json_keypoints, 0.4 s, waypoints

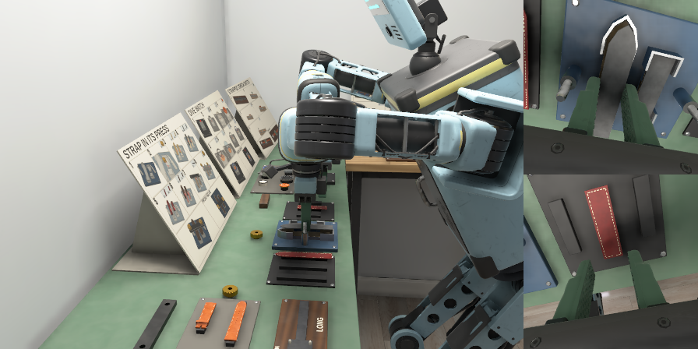R 346 -77 64, 0 0 -100, -6 -100 0, 35. L 388 110 46, 0 -1 -100, -4 -100 1, 23. Base. Camera 379 1186 500, 10 -95 -30, -100 -10 -2
{"right": {"points": [345.3, -76.9, 183.7, 347.4, -49.1, 63.8, 343.9, -104.4, 63.7]}, "left": {"points": [387.9, 110.4, 166.0, 386.9, 88.1, 46.1, 388.6, 131.4, 45.9]}, "base": [0.0, 0.0, 0.000]}

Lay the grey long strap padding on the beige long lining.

{"right": {"points": [366.6, -78.3, 158.8, 368.7, -50.5, 38.9, 365.1, -105.7, 38.8]}, "left": {"points": [388.8, 111.4, 161.5, 388.0, 90.5, 41.6, 389.5, 131.0, 41.4]}, "base": [0.0, 0.1, 0.000]}
